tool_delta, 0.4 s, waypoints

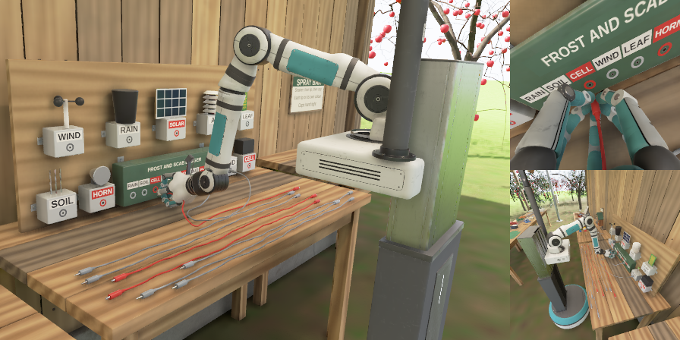R -277 461 1424, -71 38 60, 41 91 -9, 6, tips 0 -14 143, 12 -1 145, 6 8 141, -5 8 142, -9 -2 145. Base. Camera 514, 1 25 97, 100 -6 0

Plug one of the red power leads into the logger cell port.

R500498507502498500508t500521485i463510466m483476476r517476474l536511466 B500500500
